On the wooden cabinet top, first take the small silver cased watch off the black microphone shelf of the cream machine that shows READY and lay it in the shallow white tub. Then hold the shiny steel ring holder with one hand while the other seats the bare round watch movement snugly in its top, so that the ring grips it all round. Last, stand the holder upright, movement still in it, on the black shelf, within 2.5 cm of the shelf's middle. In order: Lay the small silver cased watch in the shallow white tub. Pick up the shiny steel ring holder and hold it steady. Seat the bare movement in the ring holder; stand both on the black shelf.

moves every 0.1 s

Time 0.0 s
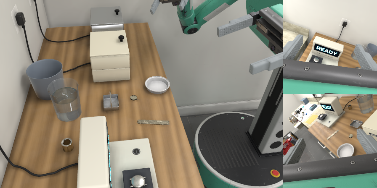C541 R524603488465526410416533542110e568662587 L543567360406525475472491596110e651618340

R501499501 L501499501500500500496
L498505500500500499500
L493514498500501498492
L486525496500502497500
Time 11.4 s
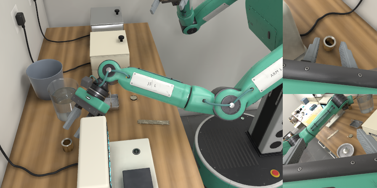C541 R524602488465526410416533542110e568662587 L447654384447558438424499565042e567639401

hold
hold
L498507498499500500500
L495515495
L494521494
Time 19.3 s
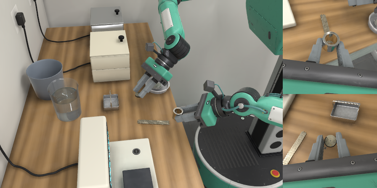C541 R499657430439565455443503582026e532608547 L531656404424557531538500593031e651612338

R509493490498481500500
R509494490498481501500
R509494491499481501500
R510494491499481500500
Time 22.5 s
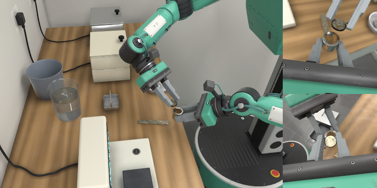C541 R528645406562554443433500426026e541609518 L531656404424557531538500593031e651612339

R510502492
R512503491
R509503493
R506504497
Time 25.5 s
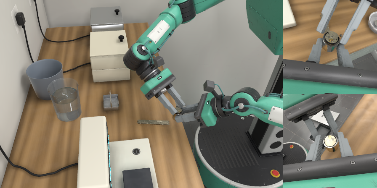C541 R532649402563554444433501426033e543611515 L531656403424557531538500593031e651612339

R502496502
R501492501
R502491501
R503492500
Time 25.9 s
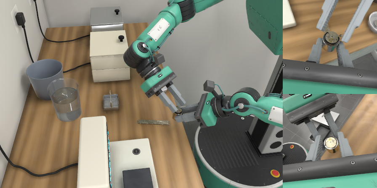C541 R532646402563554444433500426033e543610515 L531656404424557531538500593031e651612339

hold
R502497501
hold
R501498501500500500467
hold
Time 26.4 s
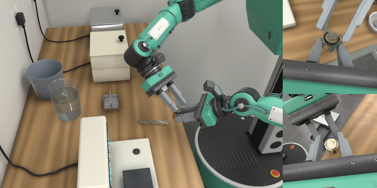C541 R532646402563554444433501426027e543610515 L531656404424557531538500593031e651612339

hold
hold
R501501502
R501504502
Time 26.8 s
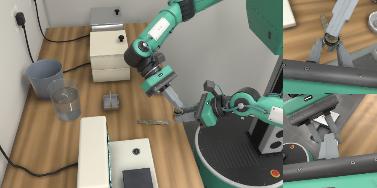C541 R532646401563554444433501426000e543610515 L531656404424557531538500593031e651612339

R501507502
R502507501
R502507501
R501507502
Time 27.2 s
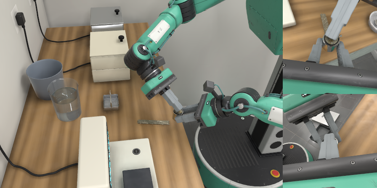C541 R532649401563554443433500426000e543612514 L531656404424558531538500593031e651612339

R501507502
hold
R501500502
R500492503
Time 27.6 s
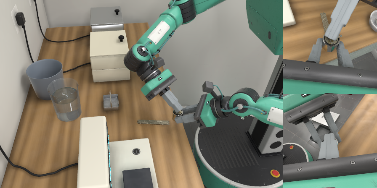C541 R532649401563553443433500426000e543612514 L530657404425558531538500593031e651613339

R499485504501500501520
R498482505500500501500
R498482505500500501540
R497487505500500500530
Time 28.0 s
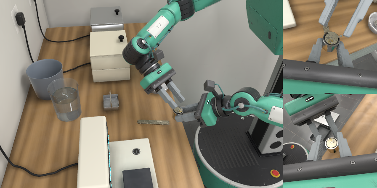C541 R531643403562554444433500426040e542609516 L531655404424557531538500593031e651612338

R499491504500500500500
R500496502
hold
hold
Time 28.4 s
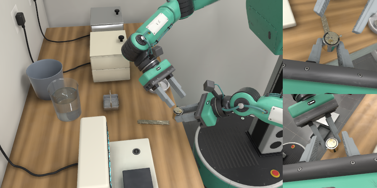C541 R530641403562554444433500426050e541608516 L531656404424557531538500593031e651612338

hold
R495492508 L496498491500498500500
R488484514 L489496479500495500500
R481476520 L482495467500493500500
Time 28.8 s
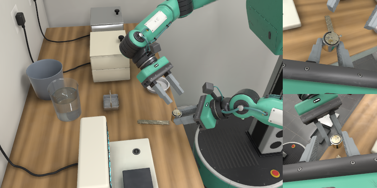C541 R528638406562554444433500426050e540606518 L528655399423557529535500594031e651611338

R479473522 L477494459500491500500
R481476519 L475493453500489501500
R487482514 L474493452499488501500
R495491508 L474494452499489500500
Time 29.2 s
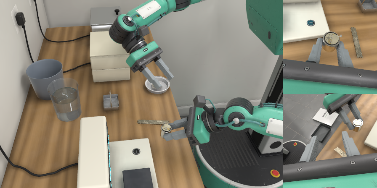C541 R520629413562554444433500426050e538601522 L518653381420557517521500598031e649611338

R499496504 L473493451500489500500e487517504
L474493452500489500500e485519505
L475493452500489500500
L476493454499489500500
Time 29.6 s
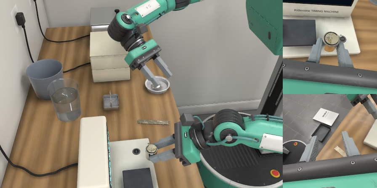C541 R519629413562554444433500426050e537601522 L506651360418557505506500600031e643617340

L477495457499490501500
L483501469500492501500
L490508481500495500500
L497511492
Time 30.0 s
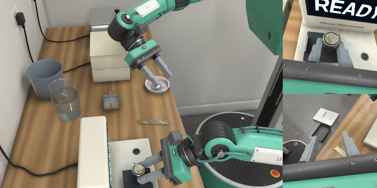C541 R519629413562554444433500426050e537601522 L498652346418557496495500600031e636622342

L500509498499499500500
L501504501
hold
hold
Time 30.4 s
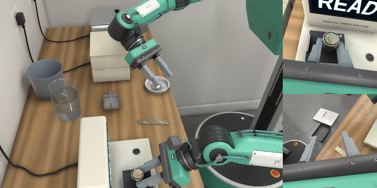C541 R519628413562554444433500426050e537601522 L498654345418557494494501600031e636623342

hold
L501499501500500500500
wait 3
L501498501
hold
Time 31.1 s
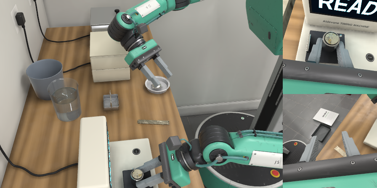C541 R519629413562554444433500426050e537601522 L498654345418557495494500600031e636623342

hold
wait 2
L501498502500500500519
hold
hold
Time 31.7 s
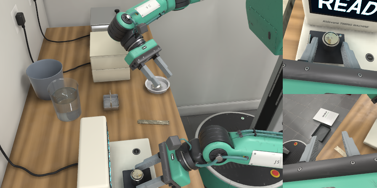C541 R519629413562554444433500426050e537601522 L498654345418557495494500600050e636623342

L501499501
L504496501
L510491503
L518482503
L525473503
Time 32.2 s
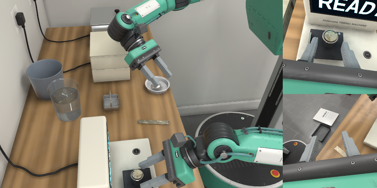C541 R519629413562554444433500426050e537601522 L500652345418557495494500600050e640619341

L529468502
L529469503
L525474504
L518481504
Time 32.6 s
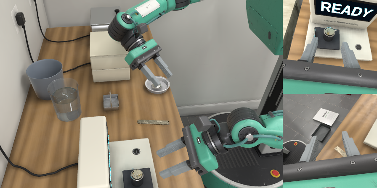C541 R519628413562554444433500426050e537601522 L513639346418557494493500600050e650601336

L511488502
L505494501
hold
hold
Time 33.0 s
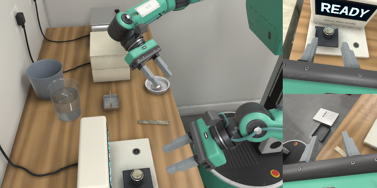C541 R519629413562554444433500426050e537601522 L515636346418557495494500600050e652595336

hold
hold
hold
hold
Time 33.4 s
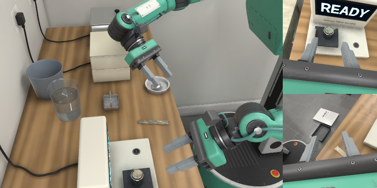C541 R519629413562554444433500426050e537601522 L515636346418557495494500600050e652595336

hold
hold
hold
hold
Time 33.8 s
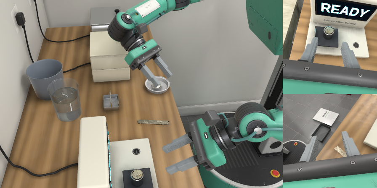C541 R519629413562554444433500426050e537601522 L515636346418557495494500600050e652595336

done
